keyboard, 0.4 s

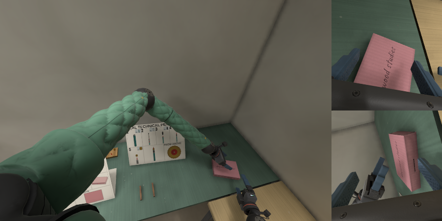R 436 811 304, 17 27 95, -5 96 -27, 106. L 416 825 449, 75 65 -12, -6 -11 -99, 92. Base. Camera 911, 0 64 77, 100 1 0

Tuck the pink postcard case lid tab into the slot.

R> d2 r16 s33 k10 j2 L> a62 r28 q2
